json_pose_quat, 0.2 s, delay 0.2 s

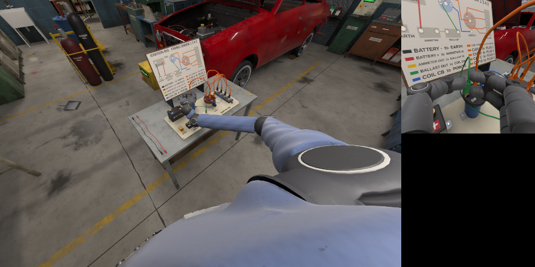R 1020 -341 1035, 90 -35 -25, -36 -93 0, 3, tips 0 -14 157, 15 11 159, -15 12 160. Base. Camera 126 -39 1722, 55 -26 -79, -43 -90 0
{"arm": {"position": [1.020, -0.341, 1.035], "rotation": [0.114, 0.777, -0.147, 0.602], "gripper": 0.003, "thumb": [0.000, -0.014, 0.157], "index": [0.015, 0.011, 0.159], "middle": [-0.015, 0.012, 0.160]}, "base": [0.000, 0.000, 0.000]}

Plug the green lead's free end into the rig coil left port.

{"arm": {"position": [1.052, -0.355, 1.036], "rotation": [0.111, 0.705, -0.110, 0.692], "gripper": 0.000, "thumb": [0.000, 0.000, 0.149], "index": [0.015, -0.002, 0.152], "middle": [-0.015, -0.001, 0.152]}}
